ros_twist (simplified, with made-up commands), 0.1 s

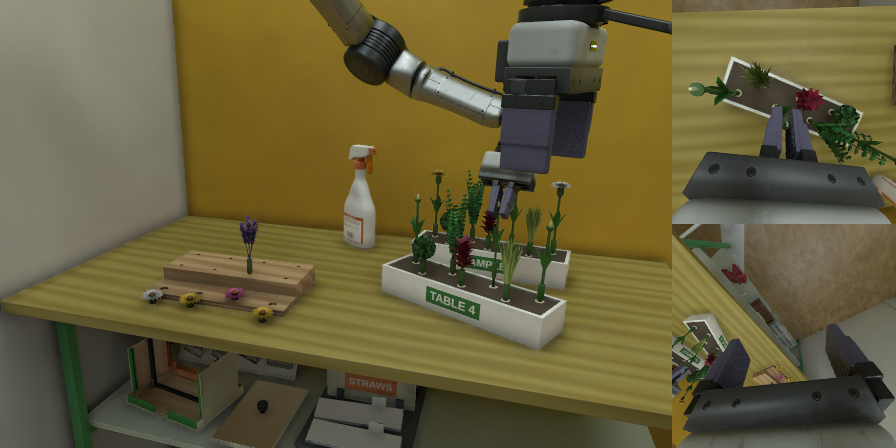R 605 57 387, 0 0 -100, 0 -100 0, 94. L 398 496 207, 4 -50 -86, -99 -12 2, 9. Base. Camera 753 -421 454, -60 74 -28, 78 63 1

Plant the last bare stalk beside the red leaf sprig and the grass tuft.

right_twist: {linear: {x: 0.000, y: 0.000, z: 0.000}, angular: {x: 0.00, y: 0.00, z: 0.00}}
right_gripper: {position: 0.094}
left_twist: {linear: {x: 0.007, y: 0.003, z: -0.048}, angular: {x: 0.00, y: 0.00, z: 0.00}}
left_gripper: {position: 0.000}
cmd_vel: {linear: {x: 0.000, y: 0.000}, angular: {z: 0.00}}
